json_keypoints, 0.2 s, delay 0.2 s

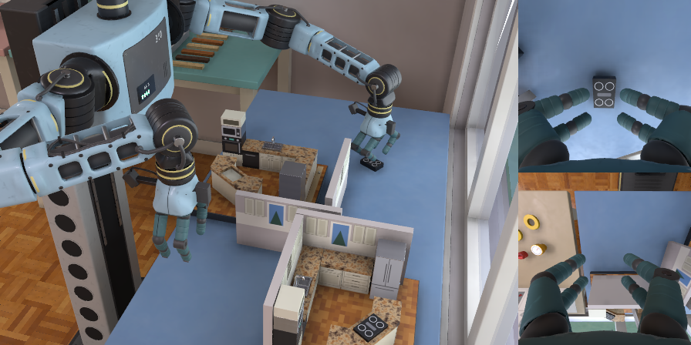R 327 -346 227, 0 0 -100, -2 100 0, 50, tips 19 -33 131, 19 33 131, -19 33 131, -19 -33 131. L 582 286 28, 0 0 -100, 51 86 0, 33, tips 19 25 109, 19 -25 109, -19 -25 109, -19 24 110. Base. Camera 662 -1007 894, -23 77 -59, 96 29 0
{"right": {"points": [327.2, -346.7, 346.8, 328.0, -381.7, 226.7, 326.4, -311.3, 226.9], "thumb": [18.6, -33.3, 130.7], "index": [18.6, 33.4, 131.2], "middle": [-18.6, 33.0, 130.9], "ring": [-18.6, -33.1, 130.7]}, "left": {"points": [581.7, 286.3, 147.7, 595.2, 309.1, 27.7, 567.9, 263.5, 27.7], "thumb": [18.6, 24.7, 109.2], "index": [18.6, -24.7, 109.3], "middle": [-18.6, -24.6, 109.3], "ring": [-18.6, 24.3, 109.5]}, "base": [0.0, 0.0, 0.000]}

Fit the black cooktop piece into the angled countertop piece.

{"right": {"points": [327.4, -346.6, 346.7, 328.2, -381.9, 226.6, 326.6, -310.8, 226.8], "thumb": [18.6, -33.4, 130.7], "ring": [-18.6, -32.9, 130.8]}, "left": {"points": [581.8, 285.4, 131.9, 595.6, 308.4, 11.9, 568.0, 262.6, 11.9], "thumb": [18.6, 24.2, 109.4], "index": [18.6, -24.4, 109.4], "middle": [-18.6, -24.3, 109.3], "ring": [-18.6, 24.3, 109.4]}}
